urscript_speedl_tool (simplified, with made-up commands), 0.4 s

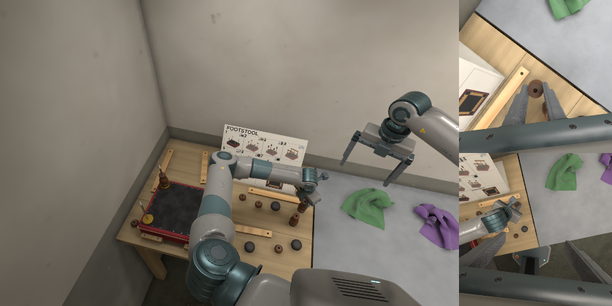R 451 661 488, 0 100 0, 82 0 -57, 128. L 384 1073 607, 22 97 14, 52 0 -85, 30. Base. Camera 1176, 2 76 64, 100 -3 0

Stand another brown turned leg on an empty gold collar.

right: speedl(in_tool([0.000, 0.001, 0.000, 0.00, 0.00, 0.00]), a=5)
right: rq_move(0)
left: speedl(in_tool([-0.066, -0.036, -0.211, -0.11, -0.01, 0.39]), a=5)
left: rq_move(254)
set_base([0.000, 0.000, 0.000])
